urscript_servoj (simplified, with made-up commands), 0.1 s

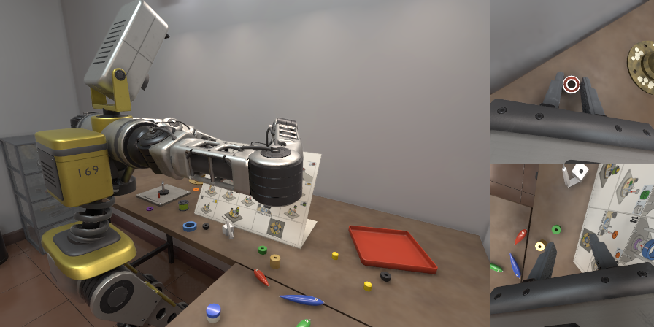R joints 115 91 -108 123 -76 97 -91, 297 -357 147, -10 14 -98, 83 56 0, 54. L joints 87 -7 -128 36 -52 25 -10, 669 -75 32, 50 -45 -74, -67 -74 0, 28. Torso joints 364. Base. Camera -273 -723 453, 75 60 -28, 63 -78 1
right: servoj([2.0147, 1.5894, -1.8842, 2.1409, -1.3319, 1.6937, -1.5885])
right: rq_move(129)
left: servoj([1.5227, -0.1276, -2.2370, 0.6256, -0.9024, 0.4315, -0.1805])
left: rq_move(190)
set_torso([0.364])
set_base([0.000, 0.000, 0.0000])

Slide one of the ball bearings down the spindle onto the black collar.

left: servoj([1.6724, 0.0029, -2.2791, 0.9291, -0.9336, 0.3609, -0.1094])
left: rq_move(254)
set_base([0.000, 0.000, 0.0002])
